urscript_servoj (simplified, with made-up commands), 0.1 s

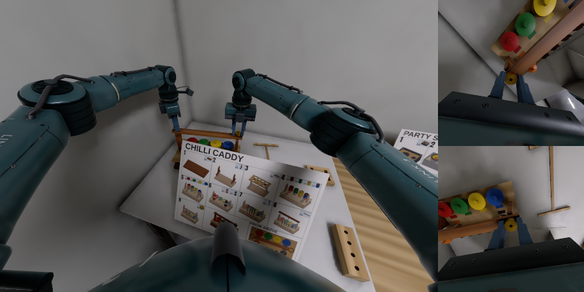R joints 85 4 -78 45 79 -94 -134, 603 -56 199, 0 0 -100, -11 -99 0, 25. L joints 96 18 -108 41 106 -84 136, 635 211 200, 0 0 -100, -91 -41 0, 24. Torso joints 433. Base. Camera 113 3 567, 74 3 -67, 4 -100 0
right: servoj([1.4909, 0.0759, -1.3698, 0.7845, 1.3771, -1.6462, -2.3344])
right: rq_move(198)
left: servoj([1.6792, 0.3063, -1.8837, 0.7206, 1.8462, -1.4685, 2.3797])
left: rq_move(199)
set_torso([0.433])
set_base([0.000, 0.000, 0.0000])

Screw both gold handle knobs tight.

right: servoj([1.4793, 0.0739, -1.3402, 0.7873, 1.3461, -1.6585, -1.8377])
right: rq_move(254)
left: servoj([1.6776, 0.3106, -1.8750, 0.7279, 1.8372, -1.4683, 1.8868])
left: rq_move(255)
set_base([0.000, 0.000, -0.0003])
